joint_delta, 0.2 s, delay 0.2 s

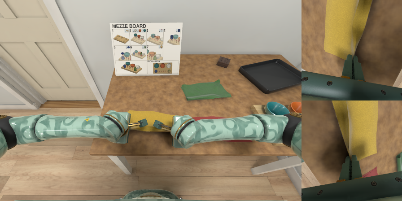R joints 63 34 -93 127 67 -114 44, 384 -109 28, 41 -3 -91, 91 -5 41, 3. L joints 61 36 -89 125 63 -107 30, 399 104 28, 41 -4 -91, -91 6 -41, 2. Torso joints 315. Base. Head 0 52. Camera 150 0 544, 62 0 -78, 0 -100 0

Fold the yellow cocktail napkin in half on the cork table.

R488500489507470497510502 L488500490507473495512502 B500500500
